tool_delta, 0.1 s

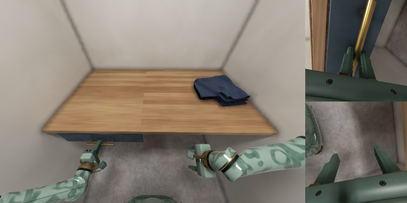R 181 540 149, -25 91 33, 0 -34 94, 70. L -314 605 240, 0 27 96, 0 96 -27, 12. Base. Head 0 46. Camera 1324, 0 72 70, 100 0 0

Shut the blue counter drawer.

R500499499500500500500 L500499502500500499496 B500500500
